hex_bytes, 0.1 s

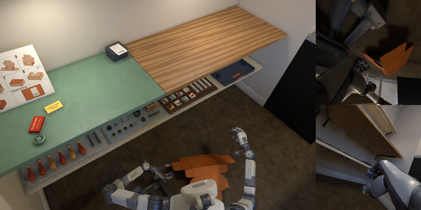R 643 1486 951, -30 59 75, -4 -79 61, 30, tips 15 24 124, 21 69 125, 4 69 125, -13 70 122, -28 71 109. L 144 1652 714, 93 -2 36, -22 -81 55, 50, tips 15 -14 124, 21 -79 125, 4 -80 125, -12 -80 122, -27 -82 109. Base. Camera 1873, 2 77 64, 100 -3 0

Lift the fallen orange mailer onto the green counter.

800800800800800800AF78008008008008008008008008008008008008008008008A47738228008008007A5800800800800800800800800800800800800800800800800800800
